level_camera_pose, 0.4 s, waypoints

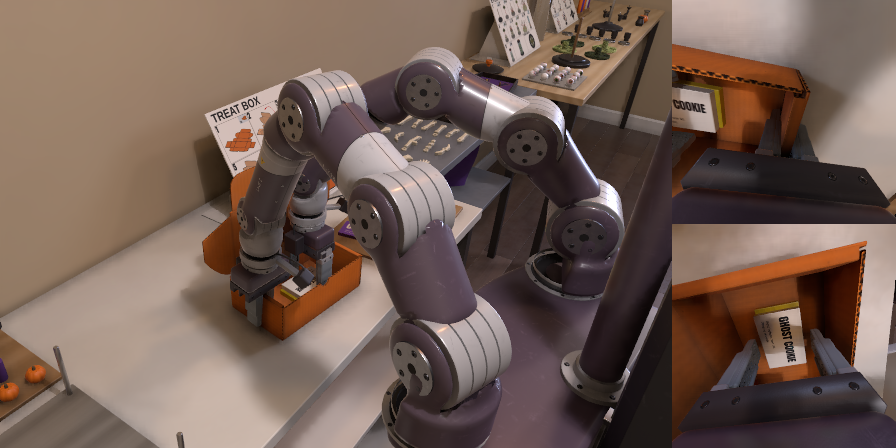R -30 688 893, 1 100 0, 75 -1 -66, 72. L -113 702 796, -6 100 5, -65 0 -76, 13. Base. Camera 1526, 2 53 85, 100 -4 0
R492672473501600500575499434072 L472676449494600505435500424013 B500500500

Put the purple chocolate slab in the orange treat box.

R500651482500600500564500423072 L472676449494600505435500424010
